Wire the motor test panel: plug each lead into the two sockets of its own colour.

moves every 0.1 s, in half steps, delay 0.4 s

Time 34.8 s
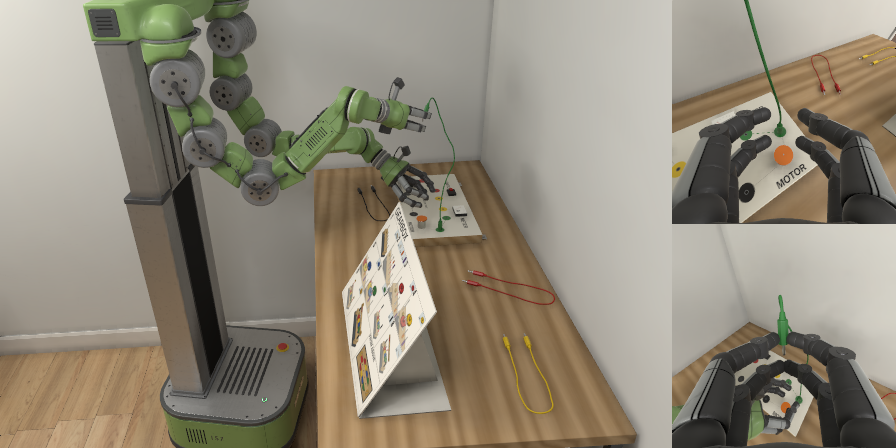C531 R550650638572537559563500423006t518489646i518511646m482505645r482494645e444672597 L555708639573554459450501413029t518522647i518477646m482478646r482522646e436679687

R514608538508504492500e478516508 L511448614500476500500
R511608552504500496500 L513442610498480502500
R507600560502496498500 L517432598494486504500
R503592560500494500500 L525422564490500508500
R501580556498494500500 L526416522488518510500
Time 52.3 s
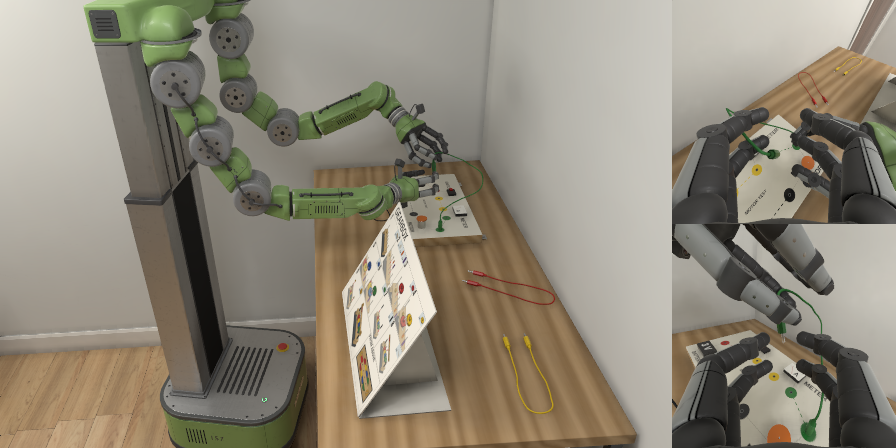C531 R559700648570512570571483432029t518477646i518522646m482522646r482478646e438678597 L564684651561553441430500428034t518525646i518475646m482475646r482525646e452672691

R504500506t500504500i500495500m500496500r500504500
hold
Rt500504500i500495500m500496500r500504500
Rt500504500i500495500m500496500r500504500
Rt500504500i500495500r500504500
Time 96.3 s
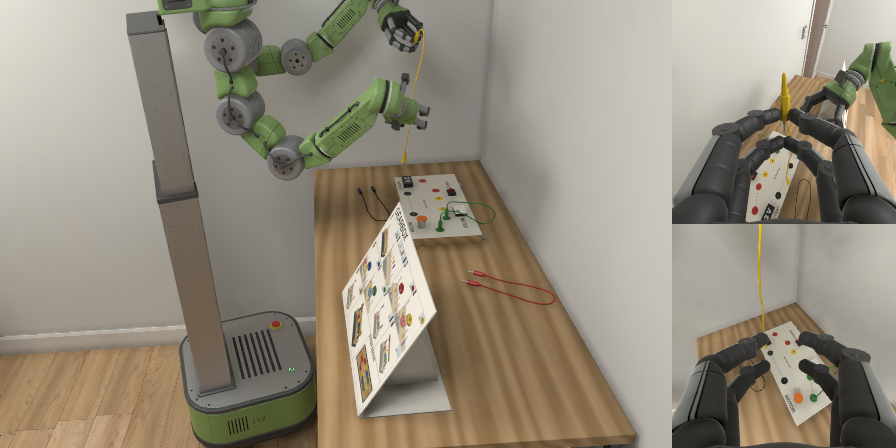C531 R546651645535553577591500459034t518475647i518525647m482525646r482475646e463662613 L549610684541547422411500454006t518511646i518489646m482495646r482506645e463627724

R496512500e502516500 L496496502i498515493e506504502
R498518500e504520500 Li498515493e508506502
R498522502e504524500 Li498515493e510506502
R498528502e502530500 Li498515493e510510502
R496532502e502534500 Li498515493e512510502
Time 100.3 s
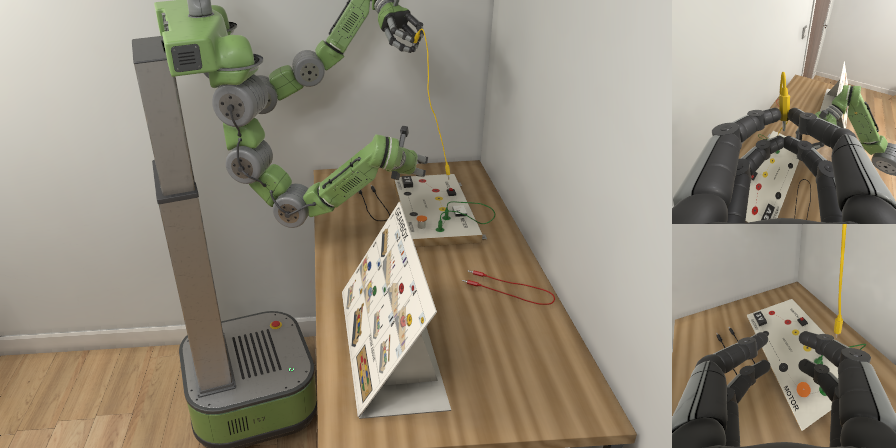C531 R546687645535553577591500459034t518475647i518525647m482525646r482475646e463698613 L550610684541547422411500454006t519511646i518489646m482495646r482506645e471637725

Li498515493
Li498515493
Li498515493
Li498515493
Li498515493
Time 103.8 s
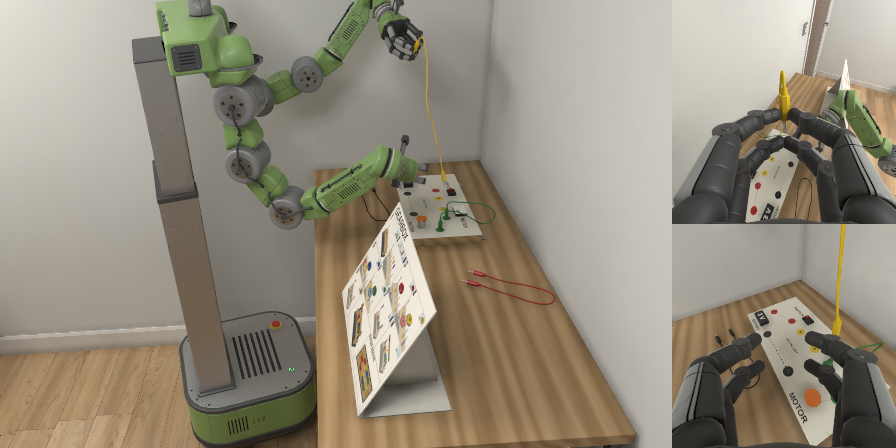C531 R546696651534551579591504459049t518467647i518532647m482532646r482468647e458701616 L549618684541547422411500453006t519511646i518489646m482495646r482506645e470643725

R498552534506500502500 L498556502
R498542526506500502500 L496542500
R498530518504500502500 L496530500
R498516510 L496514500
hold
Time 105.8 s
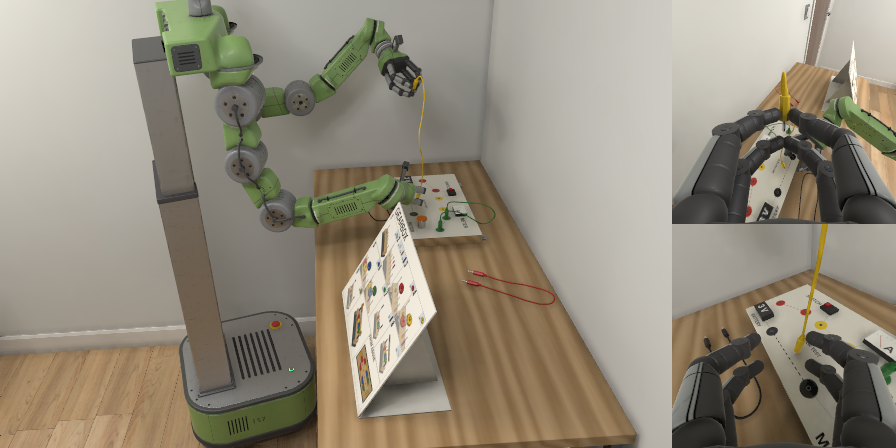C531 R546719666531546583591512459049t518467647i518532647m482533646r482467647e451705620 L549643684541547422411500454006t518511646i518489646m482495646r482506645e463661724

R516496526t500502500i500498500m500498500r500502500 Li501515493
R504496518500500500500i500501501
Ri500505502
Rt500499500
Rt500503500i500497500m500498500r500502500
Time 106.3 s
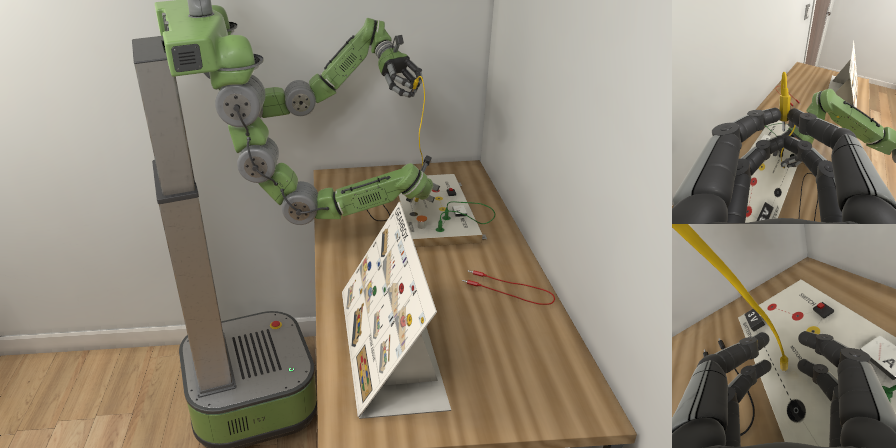C531 R557718670522553582587527459028t518478646i518522646m482522646r482479646e467700621 L550643684541547422411500454006t518511646i518489646m482495646r482506645e463661724

Rt500506500i500494500m500496500r500505500
Rm500496500
Rt500505500i500494500m500496500r500504500
R496498500t500505500i500494500m500496500r500505500
Rt500505500i500494500m500496500
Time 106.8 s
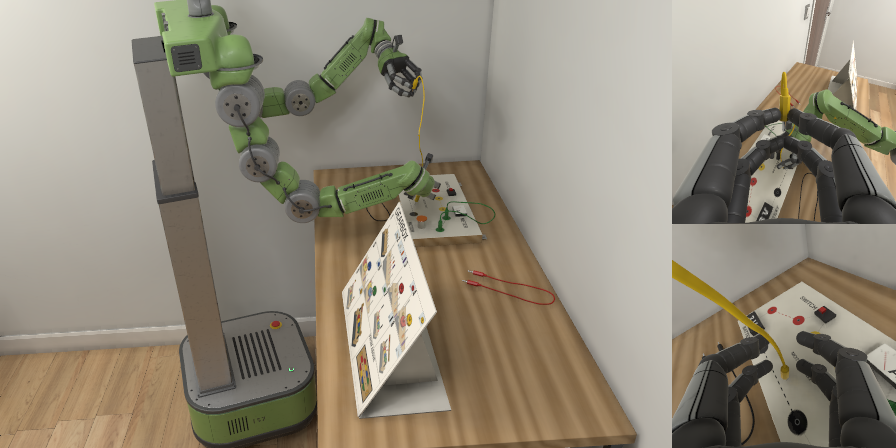C531 R558718672522553582587527459028t518478647i518522647m482522646r482478646e468700621 L549643684541547422411500454006t518511646i518489646m482495646r482506645e463661724

Rt500505500i500495500m500496500r500505500
Rm500496500r500505500
Rm500496500
Rt500501500i500498499m500499500r500501500
Ri500499500m500497500r500501500
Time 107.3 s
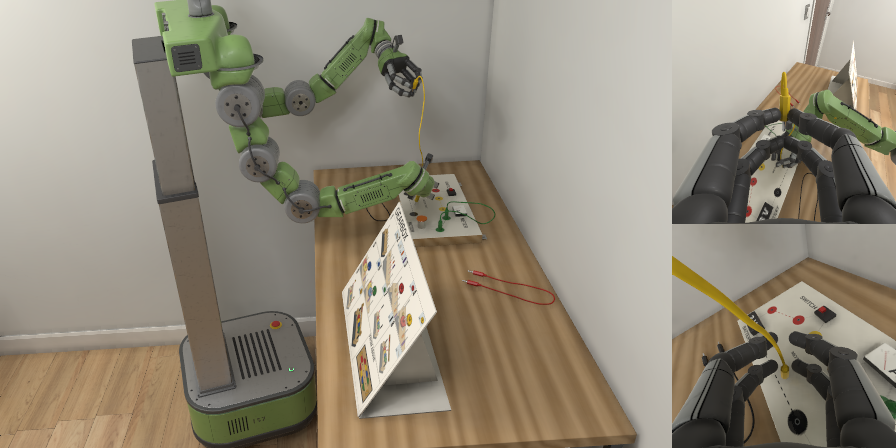C531 R558718672522553582587527459010t518487647i518513647m482516646r482485646e468700621 L549643684541547422411500454006t518511646i518489646m482495646r482506645e463661724

hold
hold
R498490500 L504494500
R500480500498502500500 L514492502
R510472498490516504500 L526486502
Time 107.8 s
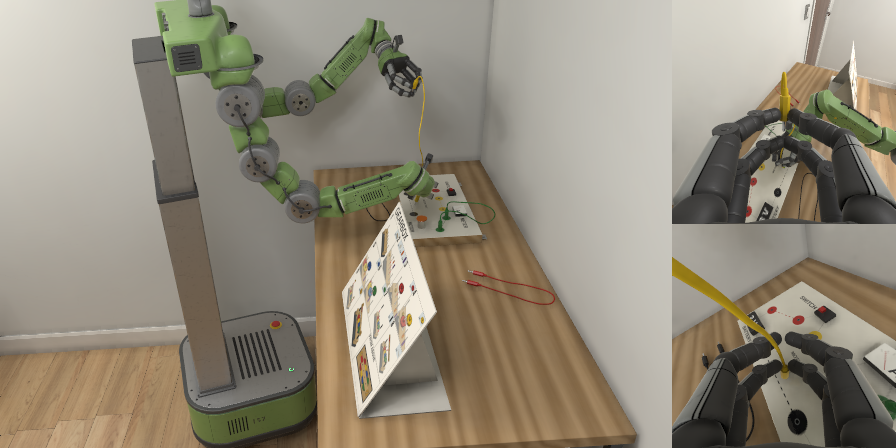C531 R558718672522553582587527459003t518490647i518509647m482511646r482490647e468700621 L549643684541547422411500454006t518511646i518489646m482495646r482506645e463661724

R520468494480534506500 L534482502
R530466492474550502500i500501500 L542478501
R538470490474560496500 L548478503
R544470485478564486500m500499500 L548476503
R544470485482562476500 L544476501
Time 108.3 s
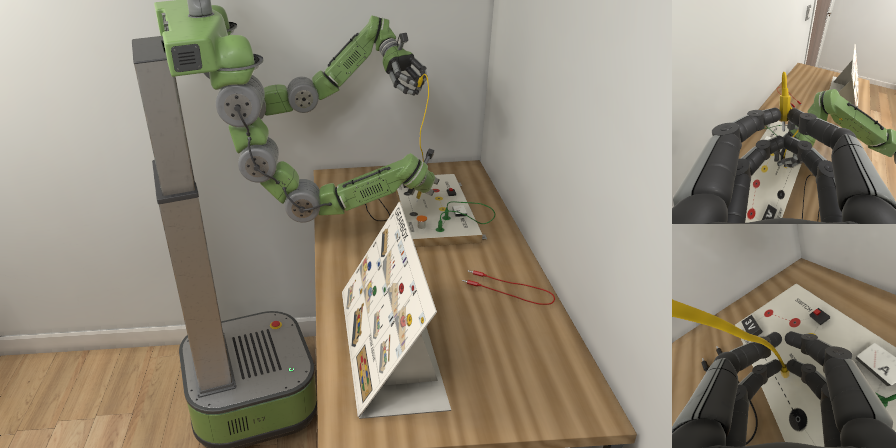C531 R560714672527557577583527451003t518491647i518509647m482510647r482489647e468699622 L554641684541547422411500454006t518511646i518489646m482495646r482506645e465658724

R538472488488554470500 L538480502
R532474490494542468500 L530484502
R520484494498528474500m500498500r500501500 L520488500
R510492496500516482500 L512490500
R504498498500508492500
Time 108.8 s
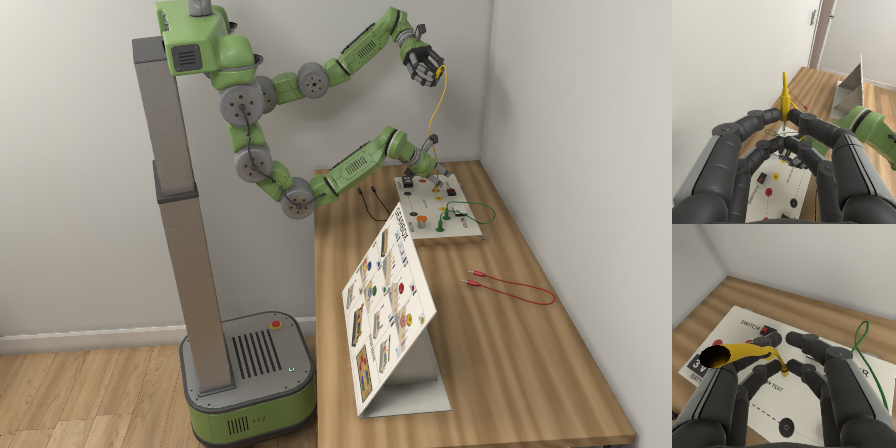C531 R572707667565564540547508412003t518491647i518510647m482510647r482490647e463700627 L567636684540547422411499454006t518511646i518489646m482495646r482506645e475647725

Rr500502500
Rm500499499
Rr500502499 L498498500
Rr500502499
Rr500502499
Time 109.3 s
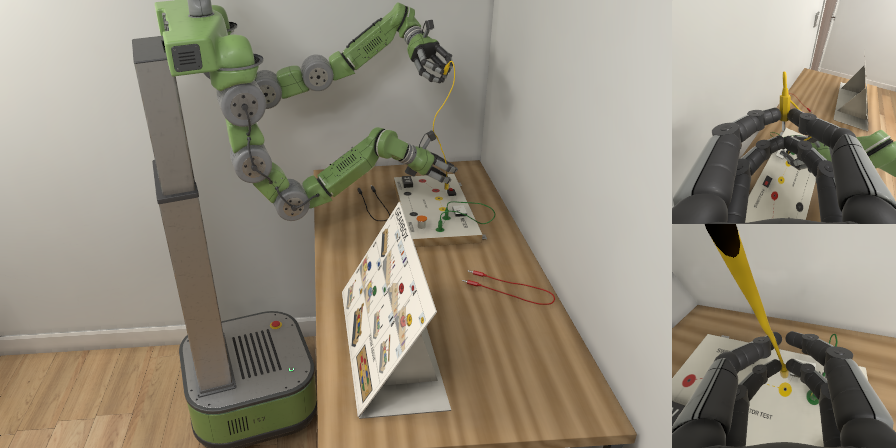C531 R577704665581553525530500405003t518491647i518510647m482509647r482489647e458702629 L571634685541547422411500454006t518511646i518489646m482495646r482506645e478641725

Rr500502499
R496506500 L496506500
R492526498m500498499 L496522500
R488542498502500500500 L496536500
R486546496 L496538500
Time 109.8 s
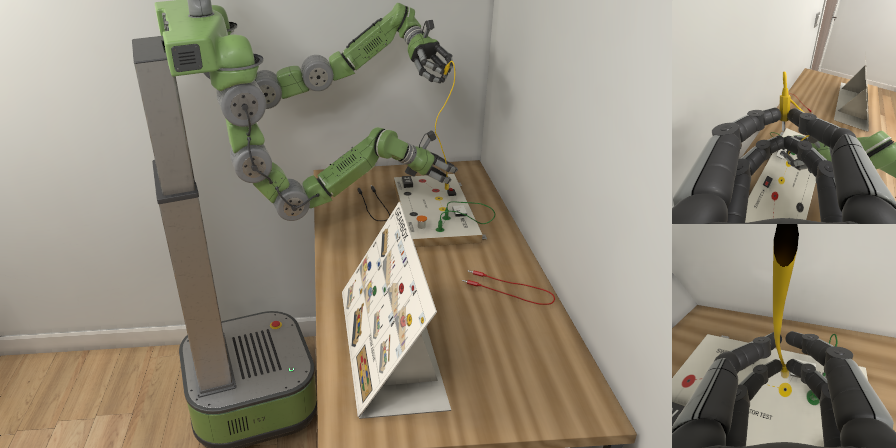C531 R577704665581553525530500405003t518491647i518510647m482510647r482490647e458702629 L572634685541547422411500454006t518511646i518489646m482495646r482506645e478641725

R488538496502500500500 L496534500
R492530498 L498524500
R498522500 L498518500
R502514502 L498512500
R502510502 L496512500
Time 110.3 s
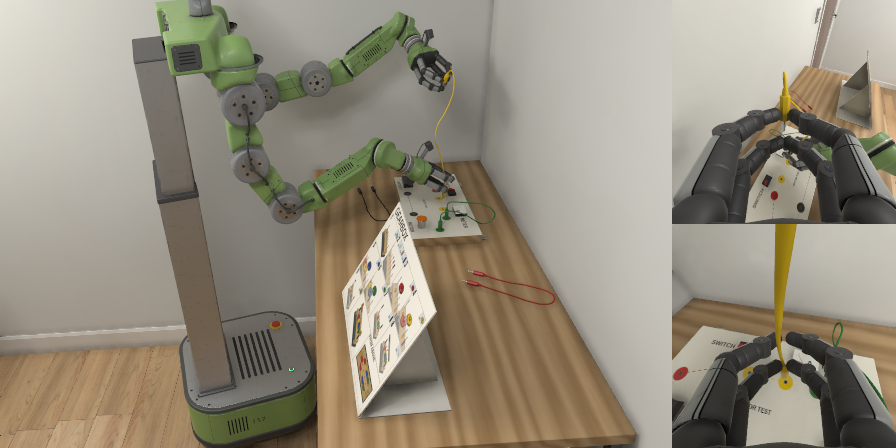C531 R575712665581553526530501405003t518491647i518510647m482510647r482490647e454704628 L571641685541547422411500454006t518511646i518489646m482495646r482506645e477645725

R498512500 L496512500
R496512500 L496510500
R498506500m500497499
hold
R498500500
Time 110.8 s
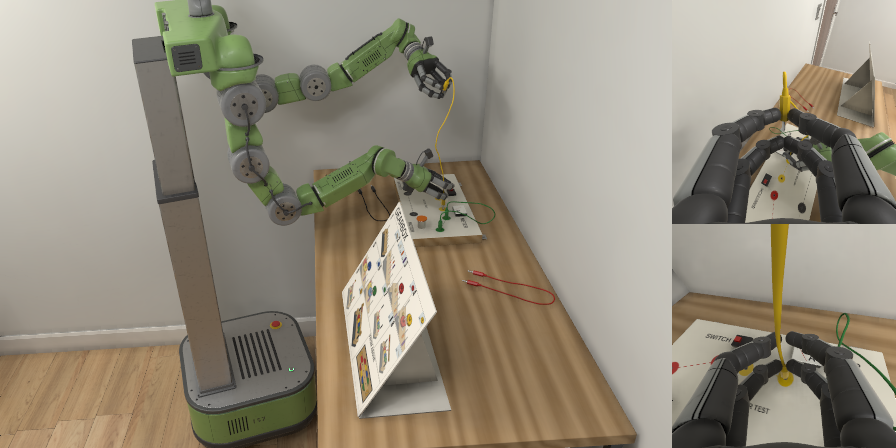C531 R575718665581553526530501405003t518491647i518510647m482510647r482490647e453704627 L571646684541547422411500454006t518511646i518489646m482495646r482506645e476649725

hold
Rr500503499
R498504500
R498508500
R498512500
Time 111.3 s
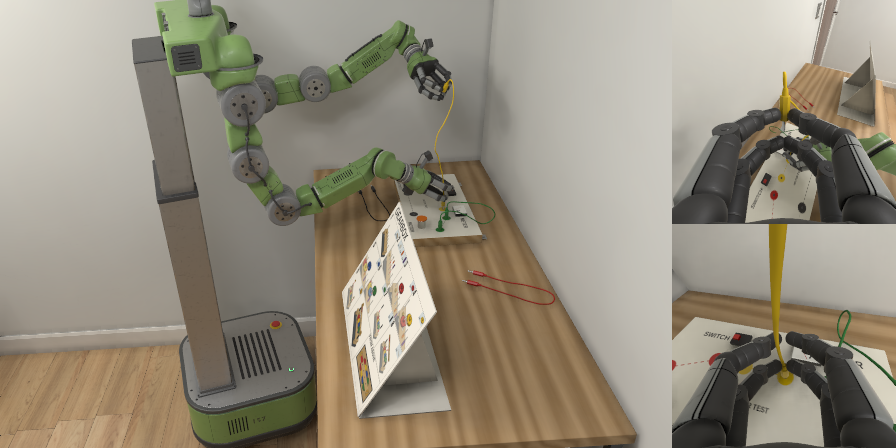C531 R575719665581553526530501405003t518491647i518510647m482510646r482490647e452705627 L571647684541547422411500454006t518511646i518489646m482495646r482506645e476650725

R498514500
R498518500
R498516498
R496518498
R496522498r500504499
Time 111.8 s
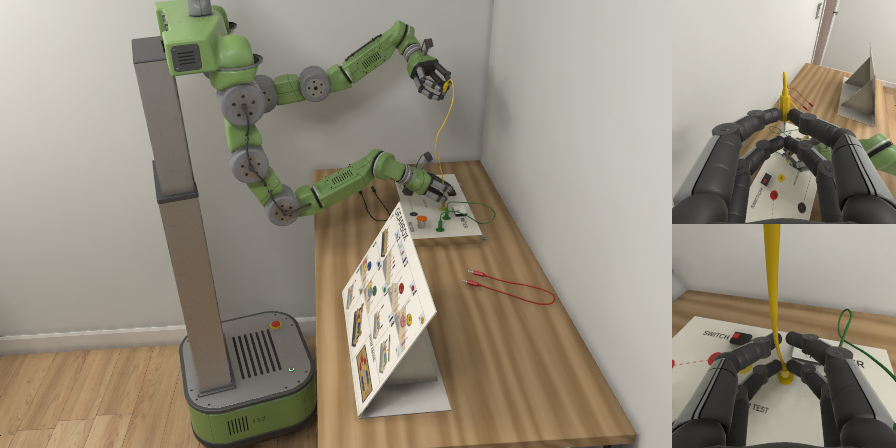C531 R575720665581553526530501405003t518491647i518510647m482510646r482490647e452705627 L571647684541547422411500454006t518511646i518489646m482495646r482506645e476650725

hold
Rm500497500
R498520498r500505499
hold
L500500500
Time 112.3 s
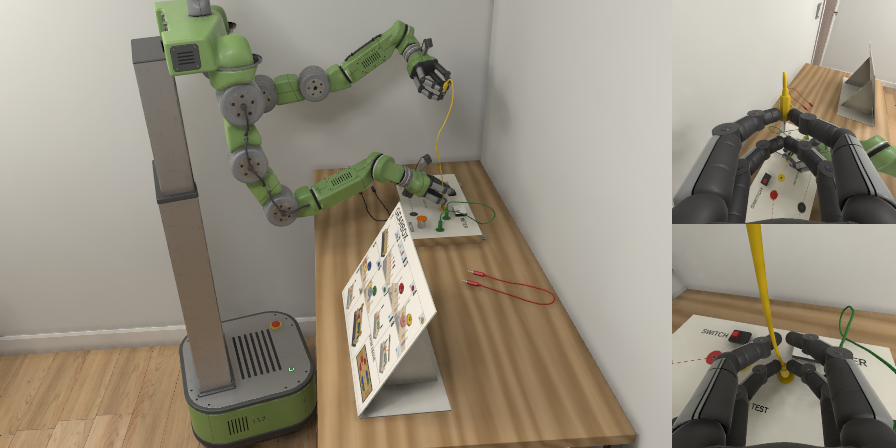C531 R575722665581552526530502405003t518491647i518510647m482510646r482489647e451705627 L571647684541547422411500454006t518511646i518489646m482495646r482506645e476650725

Rm500493498r500507498
R498502498r500508498 Lt501488495i499515494
R498504498m500492497r500508497
Rr500509497
R500504498 Lt500489495i499516493
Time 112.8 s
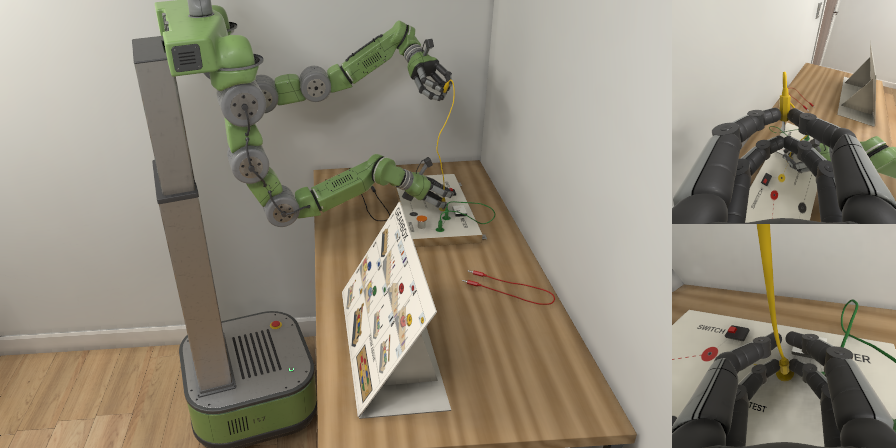C531 R575724665581553526530501405003t518491647i518510647m482512648r482488648e451705627 L572647685541547422411500454006t518511646i518489646m482495646r482506645e476650725

Rm500491497r500510497
Rm500491496r500510496
hold
Rt500497500i500503500m500494496r500507496 L498500500
R498500500t500491500i500509500m500500497r500501496 L498506500
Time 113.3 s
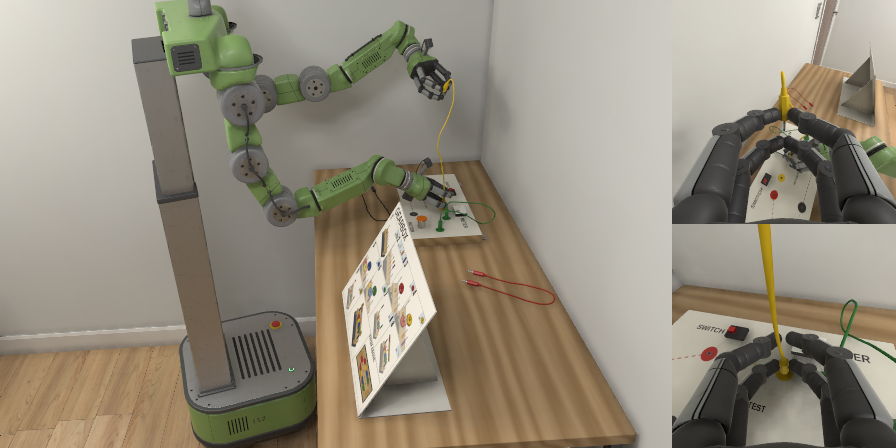C531 R575724665581553526530501405003t518491647i518510647m482512648r482488648e451705626 L571647685541547422411500454006t519510646i518489646m482495646r482506645e476650725

R496498500t500487500i500512500m500506497r500495496 L498512500
Rt500490500m500508497r500493497e498500500 L498516500e502516500
Rm500508499r500492499 L496514500
Rm500506502r500493502 L496510500
R498494500r500495503 L496508500
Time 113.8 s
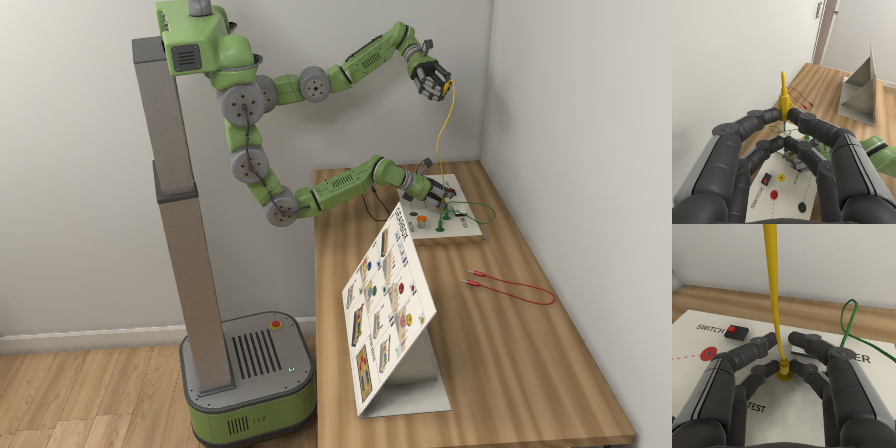C531 R575725665581553526530501405014t518485647i518515647m482513646r482487646e451705627 L571648685541547422411500454006t519510646i518489646m482495646r482506645e476650725

R492490498m500502502
R486486496
R478482494
R474478494
R476478494
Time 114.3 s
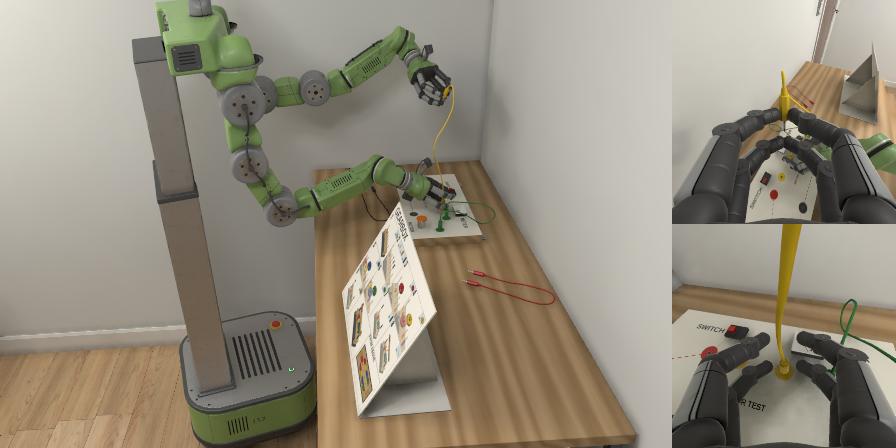C531 R574724665581553526530501405029t518477647i518522647m482522646r482478646e451705626 L571652685541547422411500454006t519510646i518489646m482495646r482506645e475653725

R478482494
R484486496
R488492498
R494494498
hold
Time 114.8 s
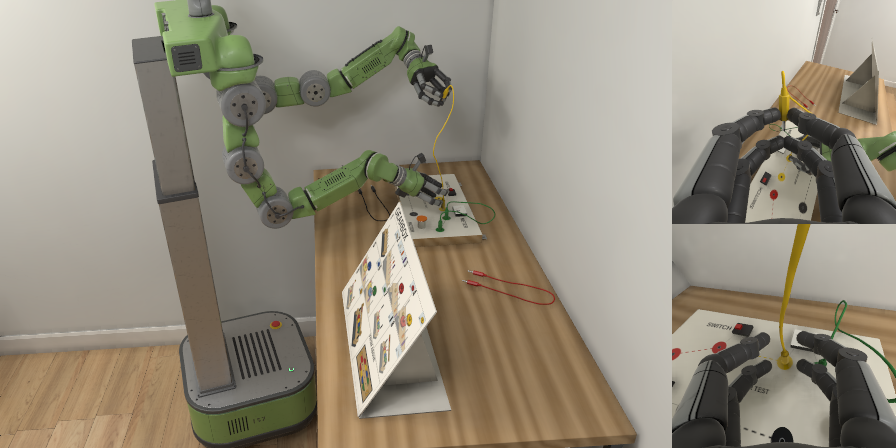C531 R569719663581553526530501405029t518477647i518522647m482523646r482477647e447706625 L571651685541547422411500454006t519510646i518489646m482495646r482506645e475653725

hold
R500496500
R500494502
R500492502
R500494500
R500494500
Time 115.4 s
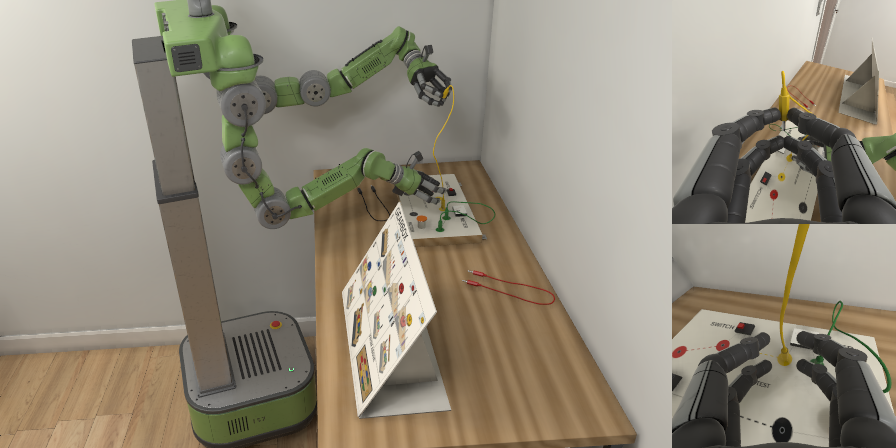C531 R567718662581553526530501405029t518477647i518522647m482523646r482477647e445706625 L571652685541547422411500454006t519510646i518489646m482495646r482506645e475653725

hold
hold
Rt500503500i500496500m500498500r500503500
Rt500506500i500494500m500495500r500505500
hold
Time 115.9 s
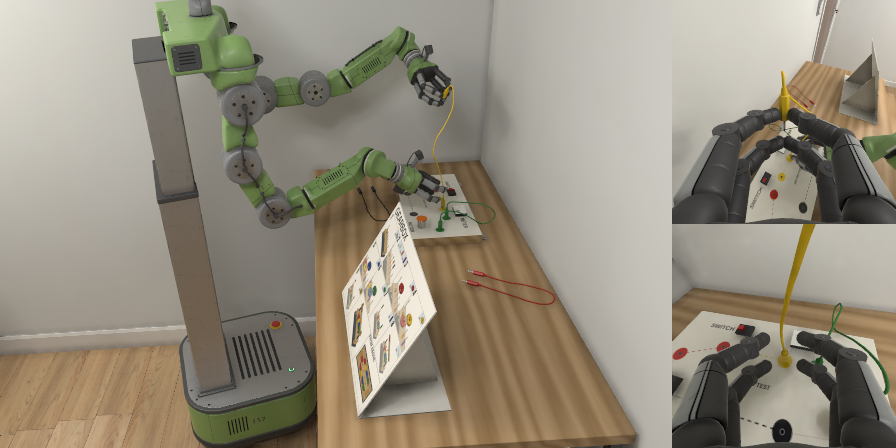C531 R568717663581553526530501405029t518477647i518522647m482523646r482477647e446705625 L571652685541547422411500454006t519510646i518489646m482495646r482506645e475653725

Rt500506500i500494500m500495500r500505500
Rt500506500i500494500m500495500r500505500
Rt500506500i500494500m500495500r500505500
Rt500506500i500494500m500495500r500505500
Rt500506500i500494500m500495500r500505500
Rt500505500i500494500m500495500r500505500
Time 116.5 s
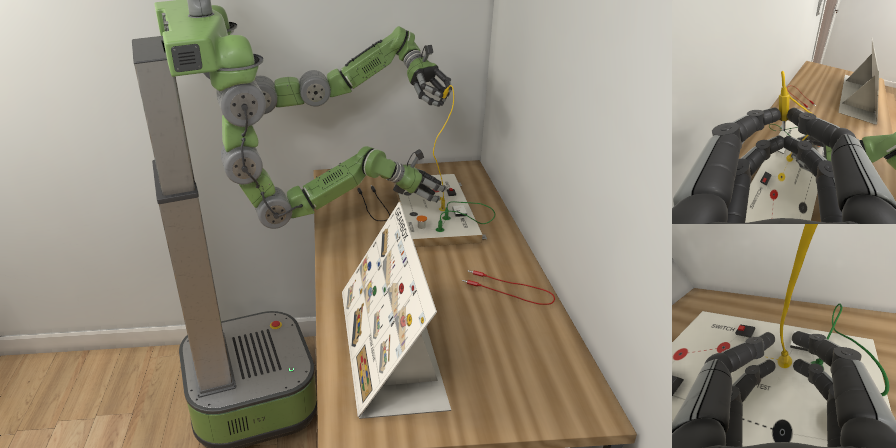C531 R568717663581553526530501405018t518483647i518517647m482519646r482481647e446705625 L571652685541547422411500454006t519510646i518489646m482495646r482506645e475653725

Rt500506500i500494499m500495500r500505500
Rt500506500i500493499m500495500r500505500
Rt500507499i500493499m500495500r500505500
Rm500495500r500505500
Rt500503498i500496498m500494499r500506499
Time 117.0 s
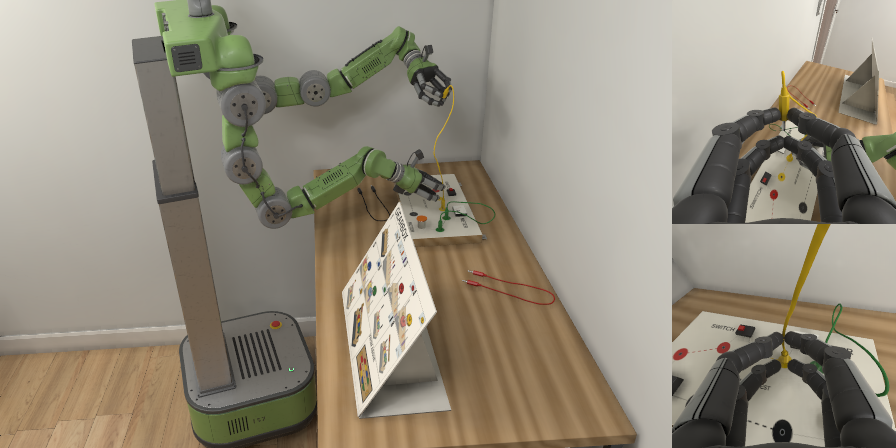C531 R568717663581553526530501405000t518493647i518508647m482511647r482489647e446705625 L571652685541547422411500454006t519510646i518489646m482495646r482506645e475653725

Rm500493499r500507499
Rt500519490i500473485m500477487r500523487
Rt500533478i500456466m500459468r500541468
R508500502t500541466i500447446m500450448r500551448
R522498508i500447447m500451450r500550450
R530498510 Li501517492
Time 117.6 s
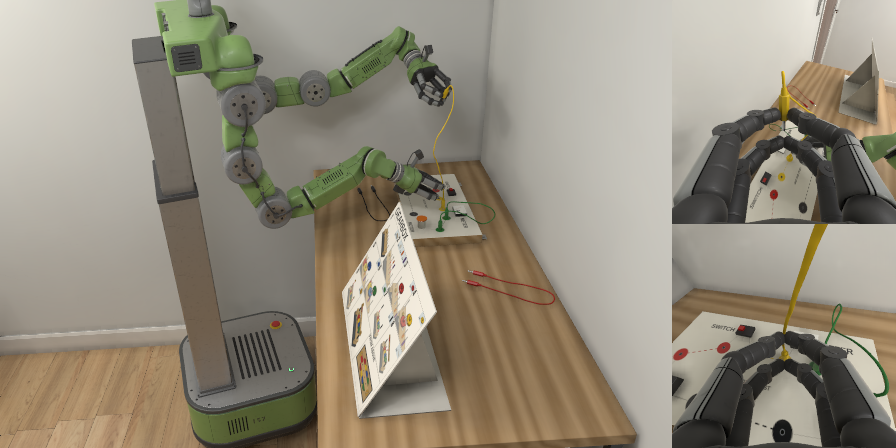C531 R568717663581553526530501405000t518495648i518507648m482506648r482494648e446705625 L571652685541547422411500454006t519510646i518489646m482495646r482506645e475653725

R530498510
R520500508
R508504504m500452452
R500506502
R500508500
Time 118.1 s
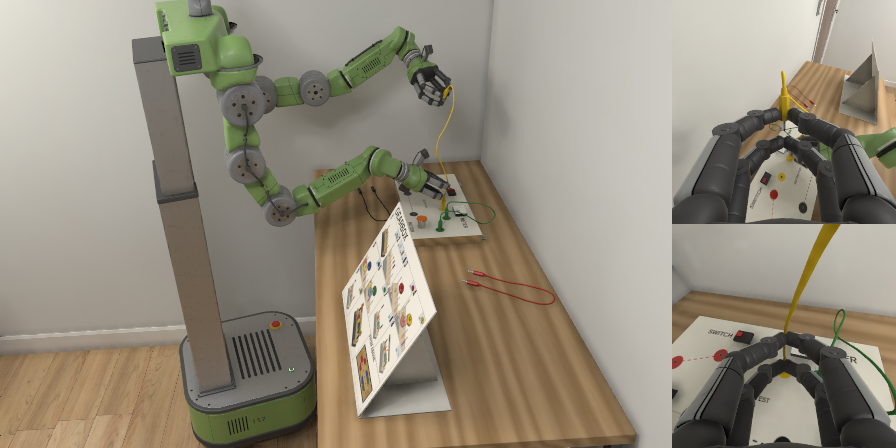C531 R573717664581553526530501405000t518498646i518506648m482504646r482495647e450705626 L571652685541547422411500454006t519511646i518489646m482495646r482506645e475653725

R500512500
R498518500 Li501516492
R498522500500500502500m500452452 Li501516492
R498526498 Li501516492
R498530498 Li501516493
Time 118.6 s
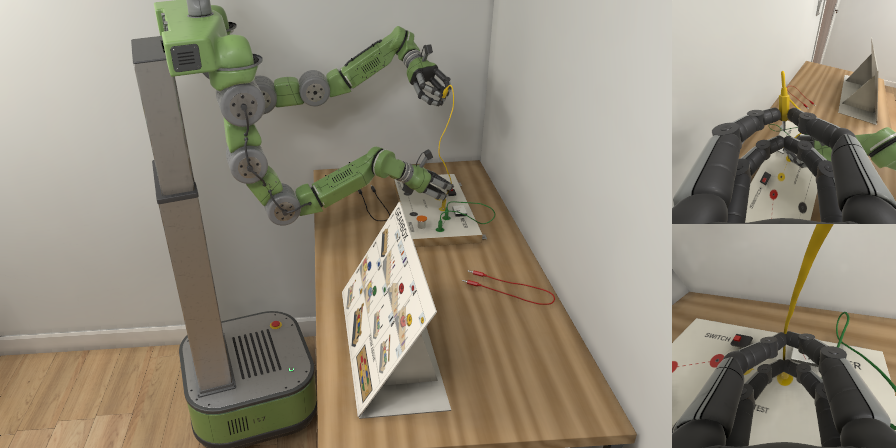C531 R575718665581553526530501405000t518498646i518506648m482504646r482495647e452704627 L571651684541547422411500454006t519511646i518489646m482495646r482506645e475653725

R498536498m500452453 Li501516493
R498538498 Li501516493
Li501516493
Li502516493
Li502516493
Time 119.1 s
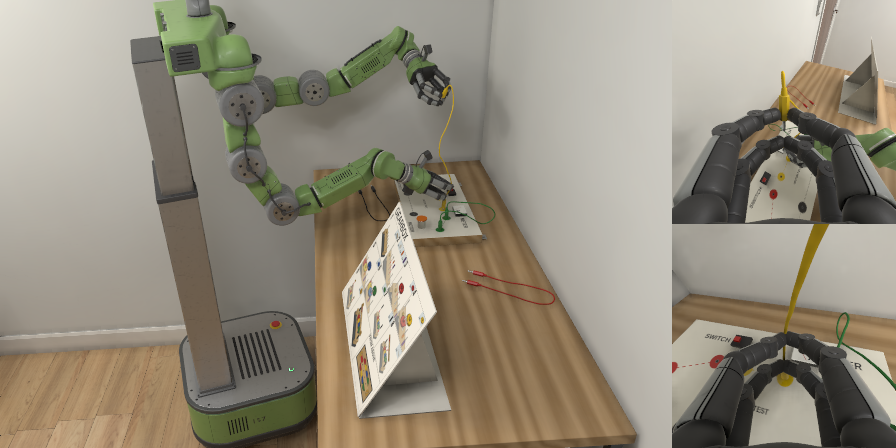C531 R575718665582551527530502405000t518498646i518506648m482503645r482495647e452704627 L571651685541547422411500454006t519511646i518489646m482495646r482506645e476653725

Li502516493
Li502516493
R498542496 Li502516492
Li502516492
R498544498 Li502516493
Li502516493
Rm500453454 Li502516493
Li502516493
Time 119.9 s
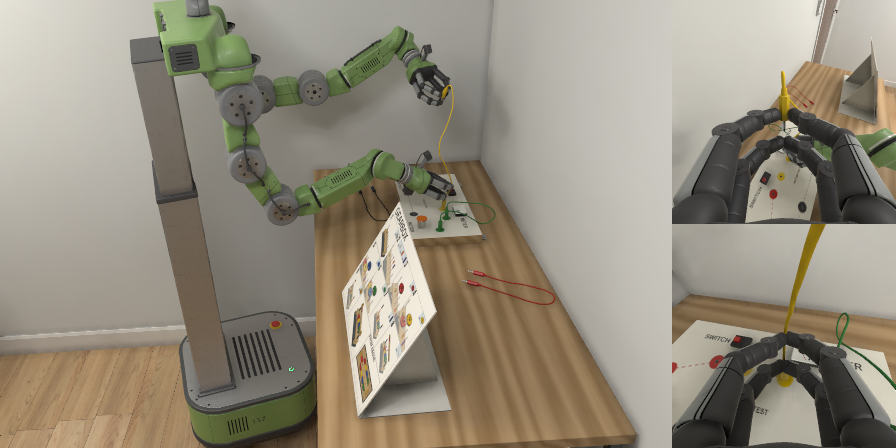C531 R575718665582551527530502405000t518498646i518506648m482503645r482495647e452705627 L571651685541547422411500454006t519511646i518489646m482495646r482506645e476653725

R498532498t501535472i500450454m500456460r500546457 Li502516493
R498510500t501515488i500471479m500477483r500526481 Li502516493
R494500500t500490498i500503496m500507499r500495497 Li502516493
R486500496t500481500i500516499m500519501r500483500e492508498 Li502516493e500498500
R474498492t500480501i500520500m500519502r500481501 Li502516493
R464496490t500487501i500516502r500486502 Li502516493
R466492490t500496501i500506501m500506501r500495501 Li502516493
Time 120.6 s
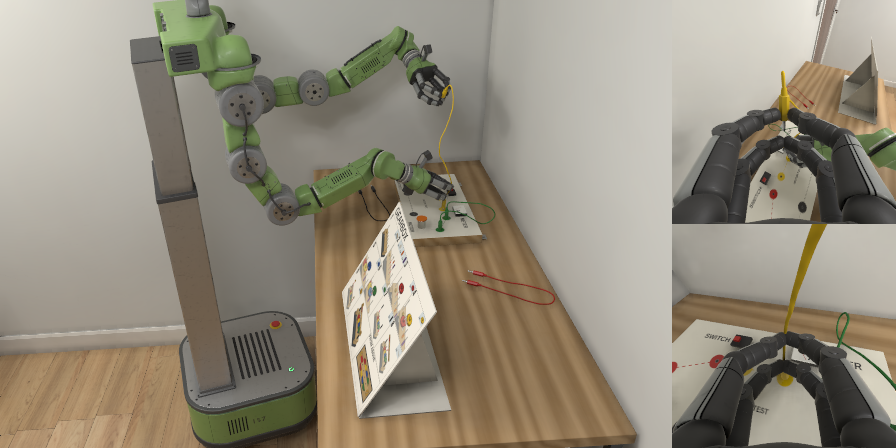C531 R575718665581552526530502405000t518497646i518506647m482504645r482495646e453704627 L571651685541547422411500454006t519511646i518489646m482495646r482506645e476653725

R474498492 Li502516493
R486500496t500501500 Li502516493
Li502516493
R498500500m500499500 Li502516493
Lt499490496i502516493
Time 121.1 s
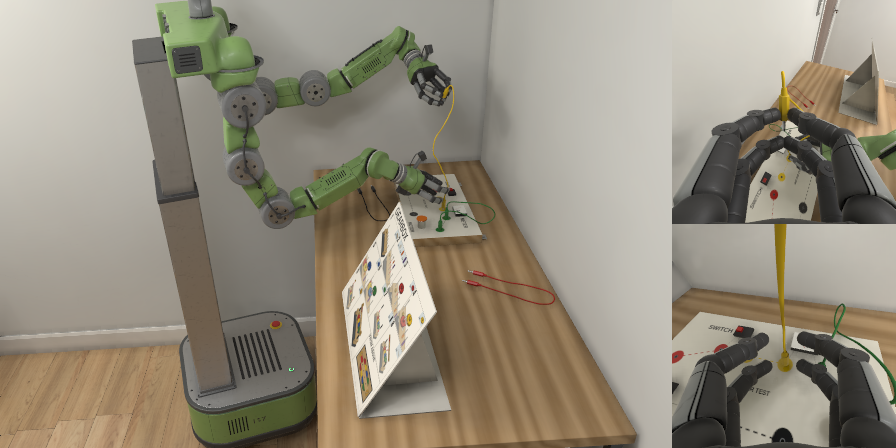C531 R570718663580553526530502405031t518476646i518523646m482522646r482478646e447706625 L571651685541547422411500454006t519511646i518489646m482495646r482506645e475653725

Li502516493
Li503516492
Lt500489495i503516493
Li502516493
R500498500 Li502516493
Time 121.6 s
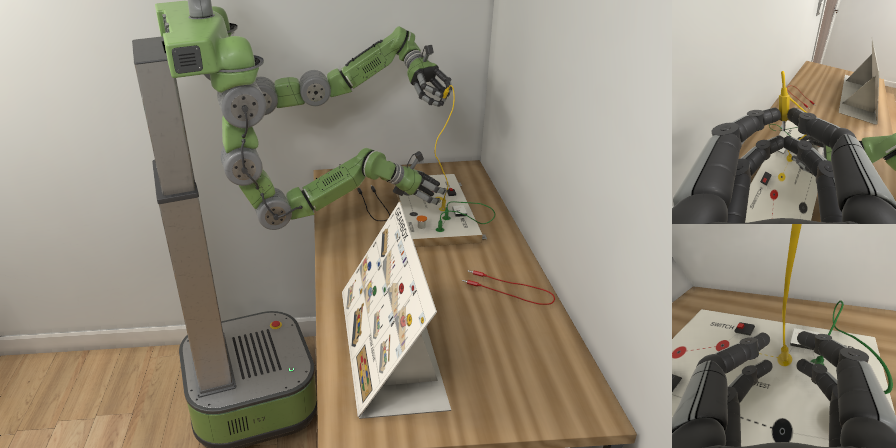C531 R568718662580553526530502405030t518477646i518523647m482523647r482478647e446706625 L572652685541547422411500454006t519511646i518489646m482495646r482506645e475653725

R500494502 Li502516493
R500492502500502500500 Li502516493
R498492500 Li502516493
R498494500 Li502516493
Li502516493
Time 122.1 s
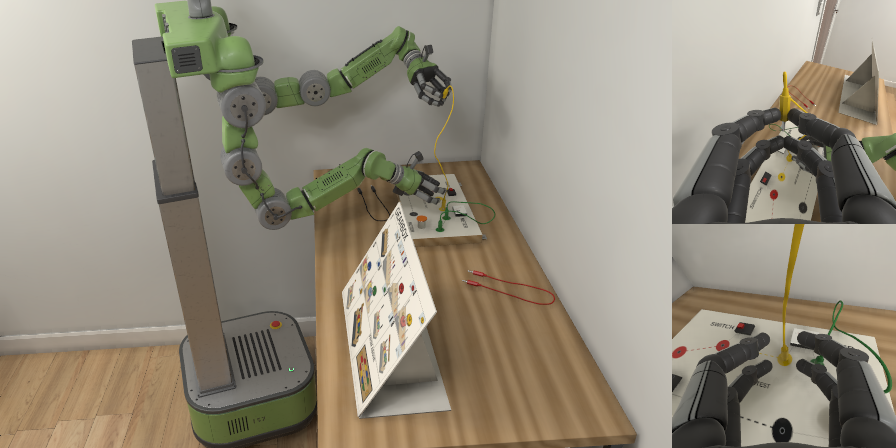C531 R568718662580553526530502405030t518477646i518523647m482522647r482478647e446706625 L571652685541547422411500454006t518511647i518489646m482495646r482506645e475653725

Li502516493
Rt500503500i500496500m500496500r500504500 Li502516493
Rt500504500i500495500m500495500r500505500 Li502516493
Rt500504500i500495500m500495500r500505500 Li502516493
Rt500504500i500495500m500495500r500505500 Li502516493
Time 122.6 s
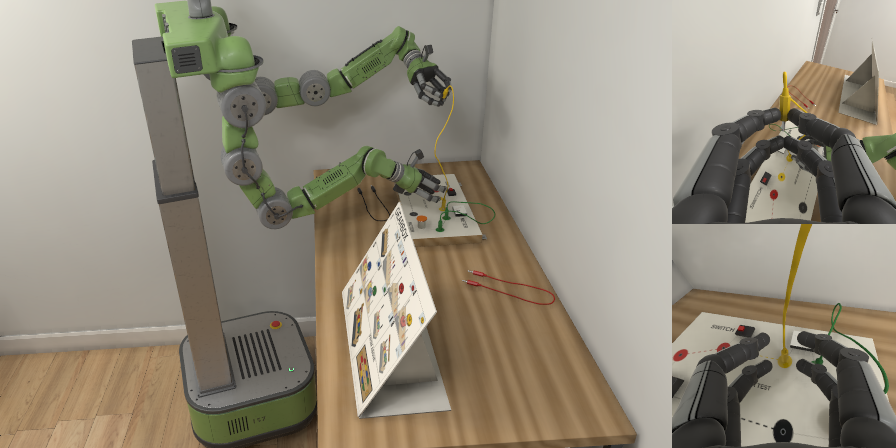C531 R568717663581553526529502404030t518477646i518523647m482522647r482478647e446706625 L571652685541547422411500454006t518511647i518489646m482495646r482506645e475653725

Rt500504500i500495500m500495500r500505500 Li502516493
Rt500504500i500495500m500495500r500505500 Li502516493
Rt500504500i500495500m500495500r500505500 Li502516493
Rt500504500i500495500m500495500r500505500 Li502516493
Rt500504500i500495500m500495500r500505500 Li502516493
Rt500504500i500495500m500495500r500505500 Li502516493
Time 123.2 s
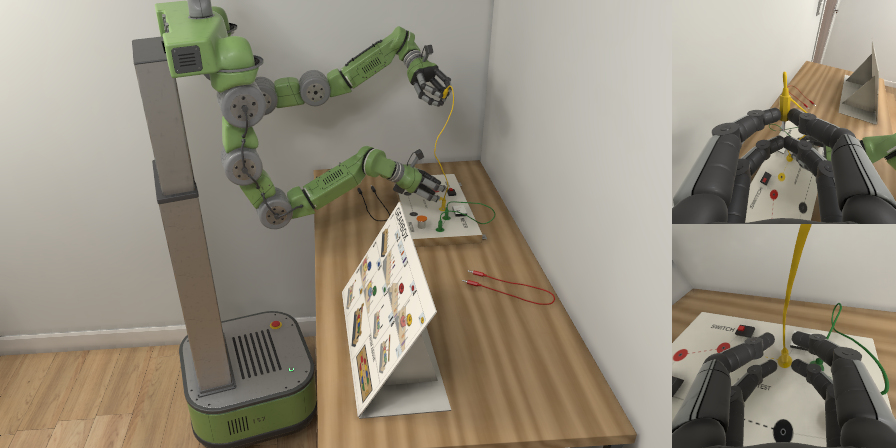C531 R568717663581553526529502404018t518482646i518517647m482516647r482484647e446706625 L571652685541547422411500454006t518511647i518489646m482495646r482506645e475653725

Rt500504500i500495500m500495500r500505500 Li502516493
Rt500504501i500495500m500496500r500505500 Li502516493
Rt500504501 Li502516493
Rt500503500i500498499m500497499r500503499 Li502515493
Rt500513493i500480489m500479489r500520489 Li502515493
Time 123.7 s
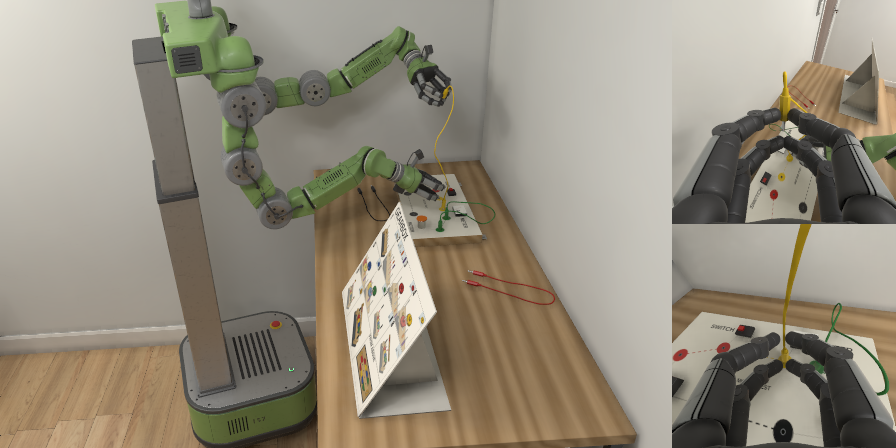C531 R568717663581553526529502404004t518489646i518509647m482508647r482491647e446706625 L571652685541547422411500454006t518511647i518489646m482495646r482506645e475653725

Rt500513493r500521489 Li501515493
Rt500507497i500489495m500488495r500512495 Li501516493
R502498502t500502499i500495498m500494498r500506498 Li501515493
R518498506 Li501515493
R530498510t500502498m500494497r500506497 Li501515493
R532498510i500495498m500494497r500506497 Li501515493
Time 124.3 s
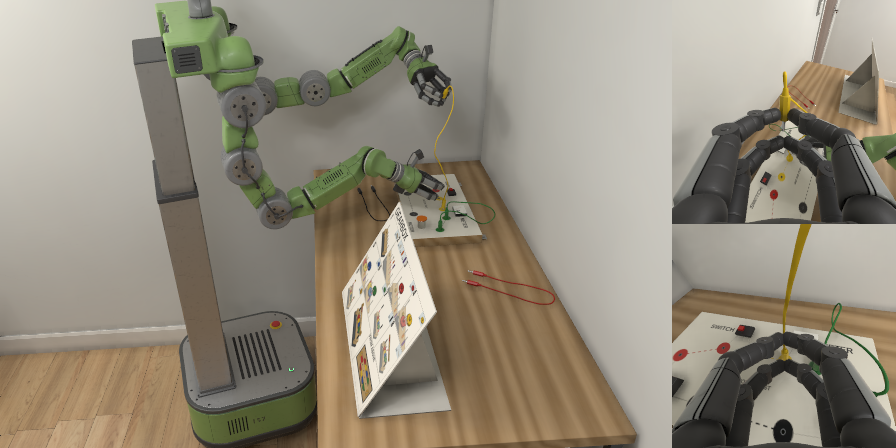C531 R568717663581553526529502404000t518494646i518505646m482505647r482495647e446706625 L571652685541547422411500454006t518511647i518489646m482495646r482506645e475653725

R526500510t500505498i500492497m500490496r500509496 Li501515493
R514504506t500521488i500470481m500469480r500531480 Li501515493
R502508502t500533476i500455461m500454459r500546459
R496510500t500538470i500451451m500450449r500550449
R496514500m500450450r500550450
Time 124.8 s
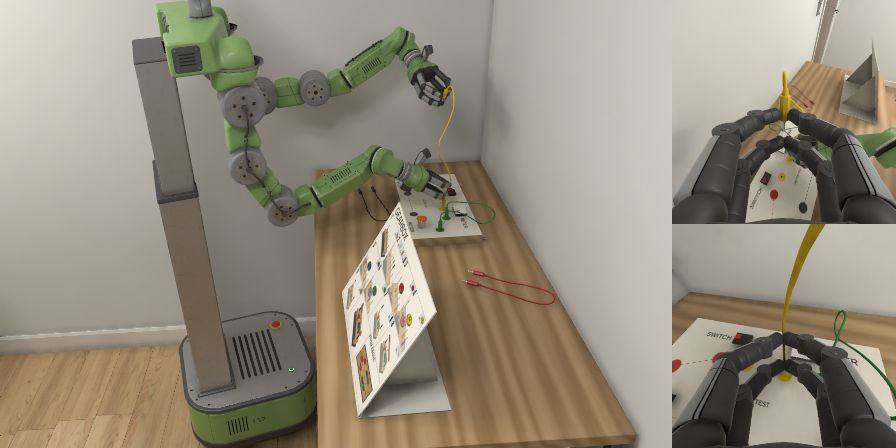C531 R574717664581554525529502404000t518492646i518505647m482506647r482494647e452705627 L572652685541547422411500454006t518511647i518489646m482495646r482506645e475653725

R498518500
R498520498t501536472r500550451
R496524498m500449451
R496528498
R496530496
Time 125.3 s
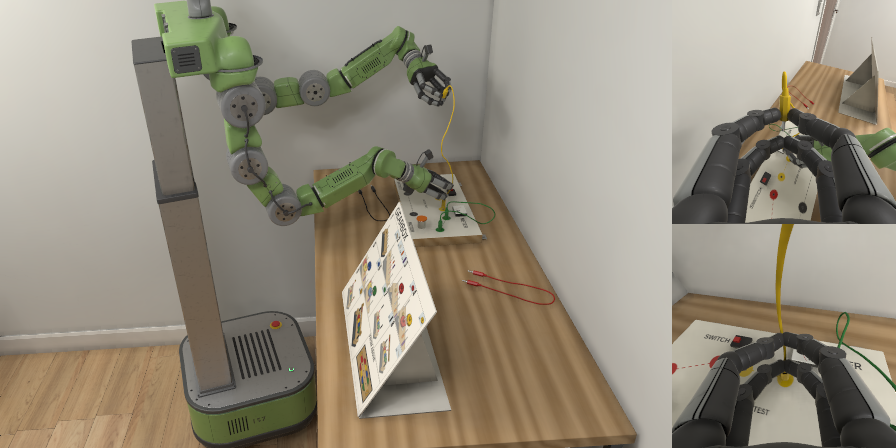C531 R575718665581553526529502404000t518495645i518504646m482505646r482495646e453705627 L571651685541547422411500454006t518511647i518489646m482495646r482506645e475653725

R496532496
R494532496
hold
hold
hold
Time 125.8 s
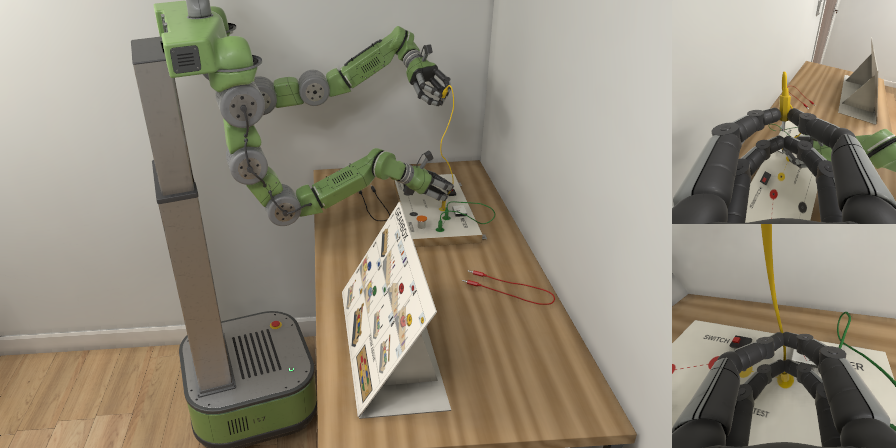C531 R576719665582551526529502404000t518495645i518504646m482505646r482495646e453705627 L571651685541547422411500454006t518511647i518489646m482495646r482506645e475653725

hold
hold
R496512498498500502500t500534474i500453456m500452455r500549455
R496500500500500500500t500519487i500469477m500468476r500532476
R490492498t500496499i500501496m500500496r500501496
R480486494t500483501i500518500m500517500r500483500
